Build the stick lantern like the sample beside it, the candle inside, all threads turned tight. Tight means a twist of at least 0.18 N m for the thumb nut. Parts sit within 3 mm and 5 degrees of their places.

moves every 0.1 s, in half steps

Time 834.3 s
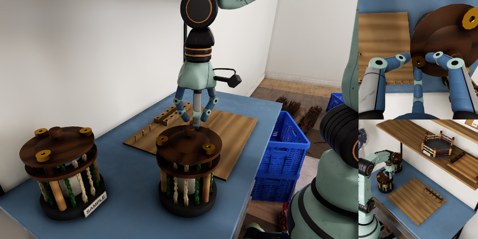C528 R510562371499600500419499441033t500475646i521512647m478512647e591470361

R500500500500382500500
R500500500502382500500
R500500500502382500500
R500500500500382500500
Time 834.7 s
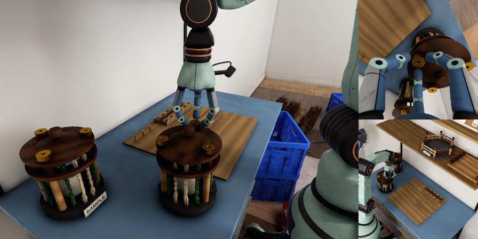C528 R510562371499600501496501400033t500475646i521512647m478512647e591470361

R500502500500384500500
R500506500500382500500t500505500i496498500m505497500
R500510500500382500500t500510500
R500512500500392500500t500504500i495498500m505497500
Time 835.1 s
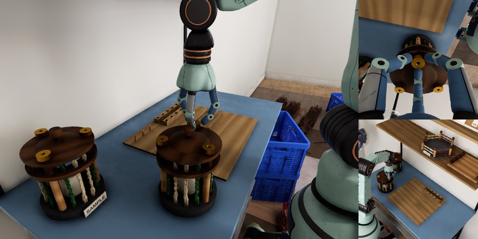C528 R510564371499600500575501434026t500480647i519511647m481510647e590470361

R500508500500432500500t500499500i495498500m501500500
Rt500502499i499499499m504499498
Rt500511496i489493494m513494494
Rt500517493i482489489m520489489
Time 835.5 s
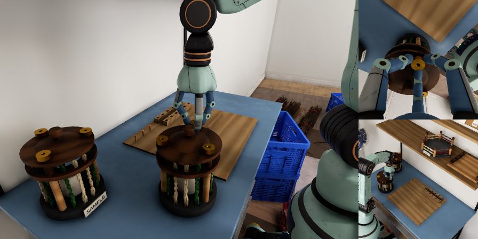C528 R510565371499600500591501459023t500481646i516510646m482510647e590470361

R500500500500508500500t500516493i482489489m520488489
R500500500500548500500
R500500500500594500500
R500500500500614500500t500516492i481488489m520487488
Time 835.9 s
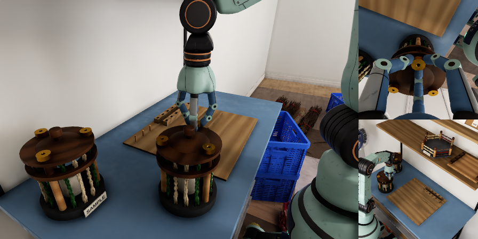C528 R510565371499600500570501429021t500482646i515510646m484510646e590470361

R500500500500616500500t500518491i479487487m522486486
R500500500500618500500t500520489i476485484m524484483
R500500500500618500500t500521489m525483483
R500500500500616500500
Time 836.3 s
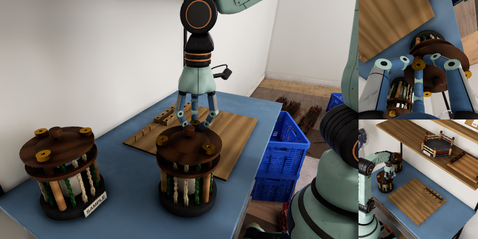C528 R510565371499600500490500401021t500483646i515510646m484510646e590470361

R500498500500618500500
R500498500500618500500
R500500500500618500500
R500500502498618500500
